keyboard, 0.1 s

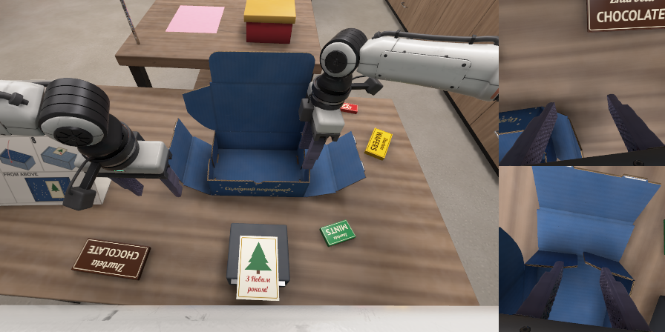R 144 464 362, -4 100 -3, -1 -3 -100, 54. L -197 441 248, 1 99 16, -100 0 3, 75. Base. Head 0 55. Camera 550, 0 82 58, 100 0 0

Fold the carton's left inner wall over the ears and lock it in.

L> a15 r2 w10
